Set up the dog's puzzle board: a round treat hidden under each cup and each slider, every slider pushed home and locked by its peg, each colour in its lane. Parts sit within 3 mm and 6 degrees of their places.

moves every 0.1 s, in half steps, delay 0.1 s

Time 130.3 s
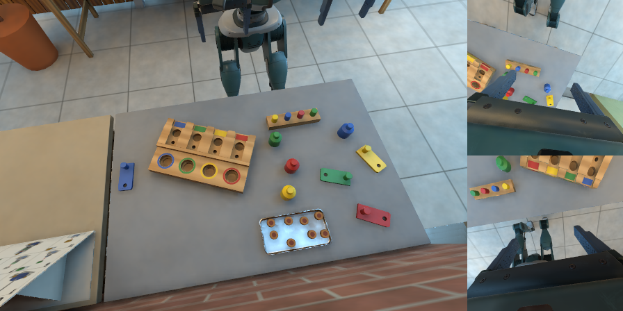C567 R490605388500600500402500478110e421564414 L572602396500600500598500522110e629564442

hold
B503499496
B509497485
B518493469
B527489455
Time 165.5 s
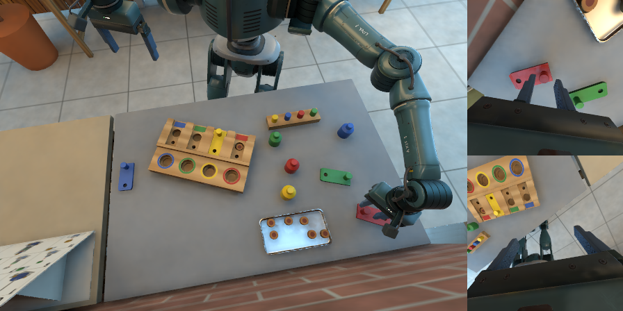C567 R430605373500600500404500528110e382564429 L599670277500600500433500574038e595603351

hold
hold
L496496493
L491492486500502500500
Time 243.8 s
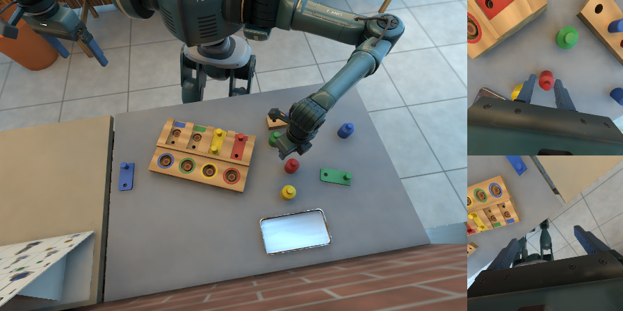C567 R396605369500600500404500528110e348564425 L542660319500600501584500554038e590600376

L610502468499516498500
L608502469499516498500
L607504467499516498500
L607510467497514499500
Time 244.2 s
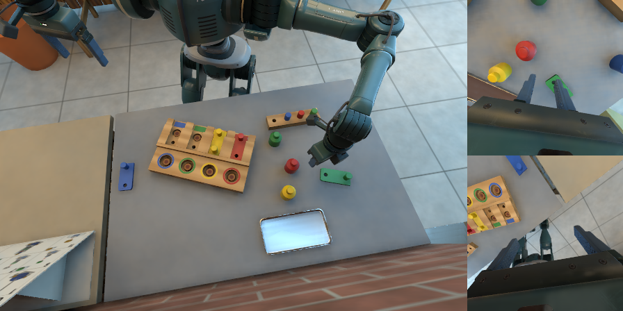C567 R396605369500600500404500528110e348564425 L566660313500600501590500544038e593602382

L603520468497514499500
L594530471499514498500
Re500500500 L565536479499510498500e492494482
L534536487
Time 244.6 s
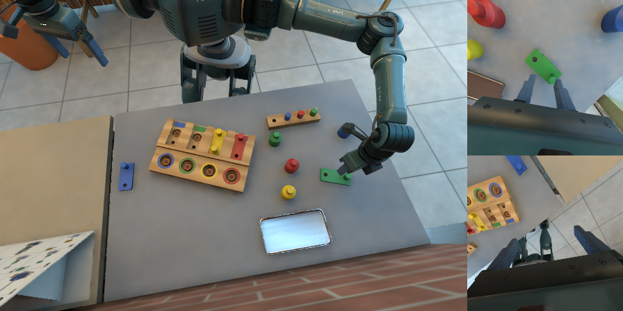C567 R396605369500600500404500528110e348564425 L585663307500600500593500536038e593602381

L512524492497502499500
L504514499
L497506499
L498502501500500500500
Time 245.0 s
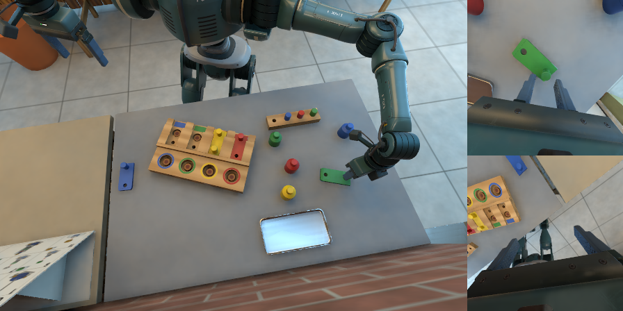C567 R396605369500600500404500528110e348564425 L592669305500600500594500533038e592601379

hold
L500500500
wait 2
L501516504
L503532508500502500500
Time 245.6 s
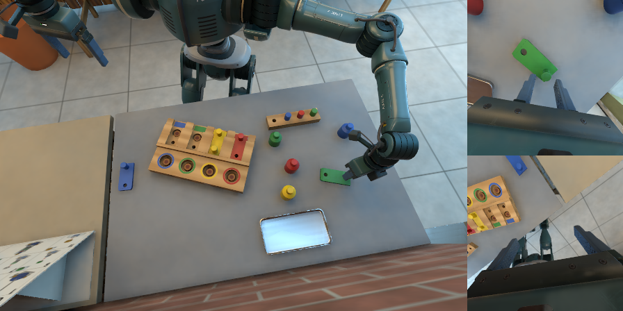C567 R396605369500600500404500528110e348564425 L592670305500600500595500533038e592602379

L502536506
L501528502500500500475
L500516500500500500500
L500508500
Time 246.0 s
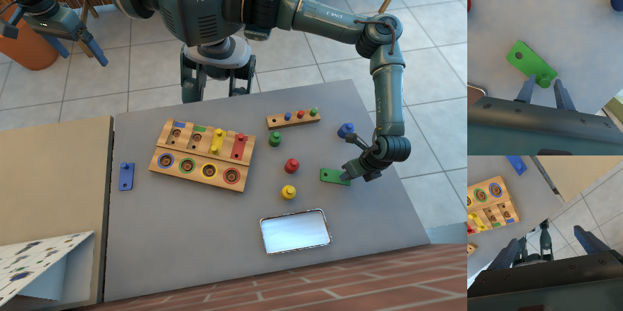C567 R396605369500600500404500528110e348564425 L592676306500600500595500532038e592602379

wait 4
L500502500500500500490
hold
hold
L500480500
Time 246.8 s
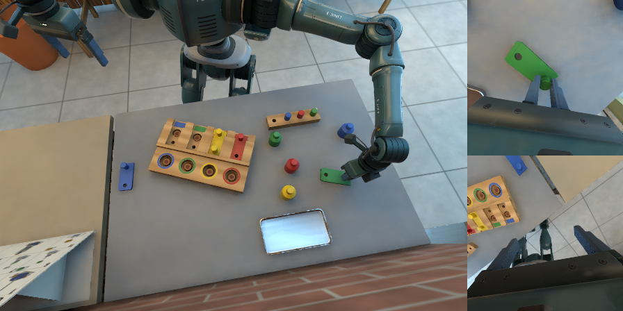C567 R396605369500600500404500528110e348564425 L592677306500600500595500532021e592602378

L498456501
L492426503500498500500
L484412509500494500500
L461416523500486500500
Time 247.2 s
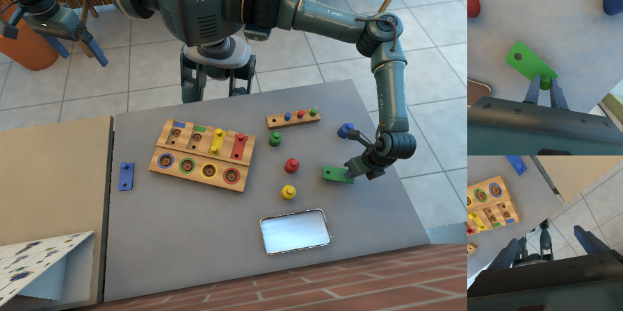C567 R396605369500600500404500528110e348564425 L592671306500600500595500532021e592602380

L437436538500478500500
L417464548502472499500
L406488554503466501500
L401500556503464501500
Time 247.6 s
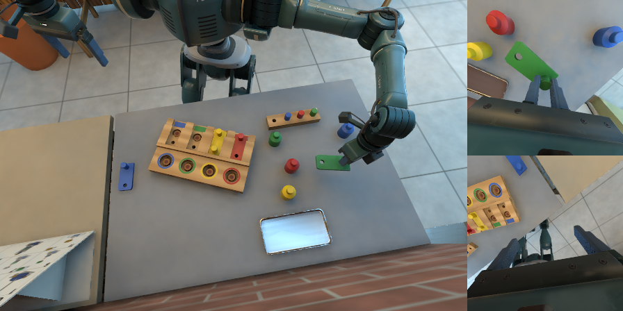C567 R396605369500600500404500528110e348564425 L580655313501600499589499546021e595603386

L401502558503464501500
L399502559501466504500
L399504557501466504500
L401504556503464501500
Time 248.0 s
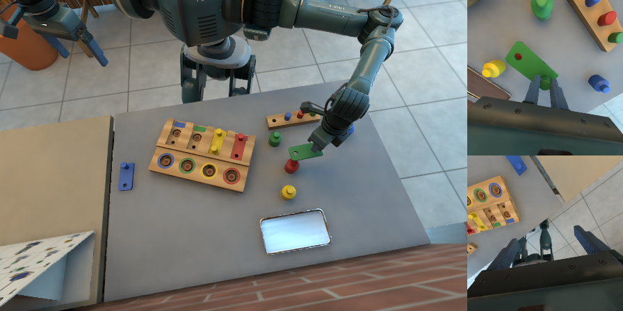C567 R396605369500600500404500528110e348564425 L559654324501600499574500567021e596603389

L401504556503464501500
L401502556503466501500
L401502558503466501500
Re500500500 L401502558501464502500e477476449
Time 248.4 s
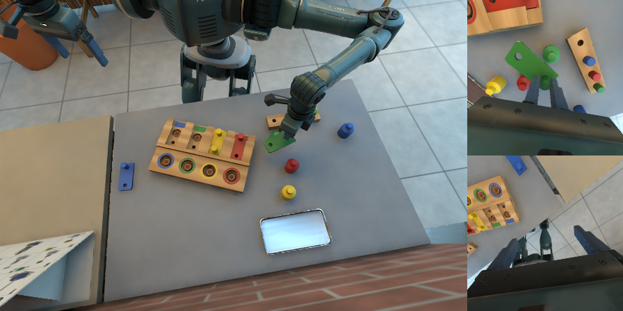C567 R396605369500600500404500528110e348564425 L538655336501600500555500583021e594602385

L401502558501464502500
L402500555501464502500
L402504555503466501500
L402502555503464501500
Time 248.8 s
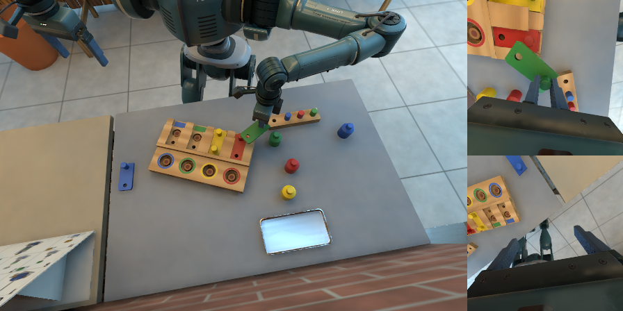C567 R396605369500600500404500528110e348564425 L518655347501600499532500595021e588597372

L402502555503464501500e414462412
L402500555500466500500
L401500556500466500500
L401502556503464501500
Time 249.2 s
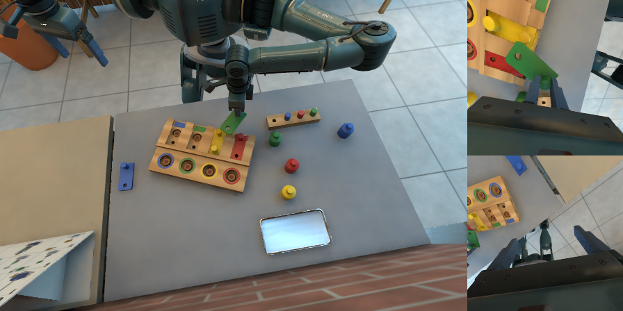C567 R396605369500600500404500528110e348564425 L500655357501600500510500599021e570589354

L402504555503464501500e369478440
L408518552501466502500e367484453
L418530544501470502500
L446540528501480502500
